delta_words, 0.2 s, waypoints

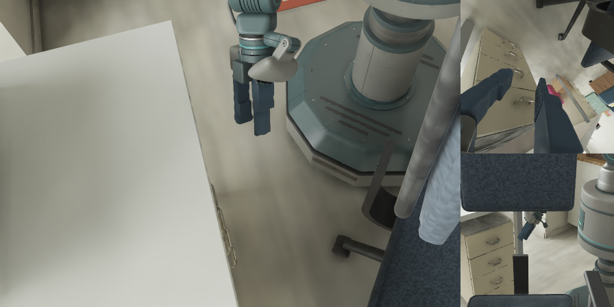R -19 799 438, -1 80 -60, 60 -48 -64, 44. Camera 1377, -9 90 43, 100 10 0

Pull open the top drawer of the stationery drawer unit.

R left 6 down 10 near 10 tipnear 9 cw 4 tipright 5
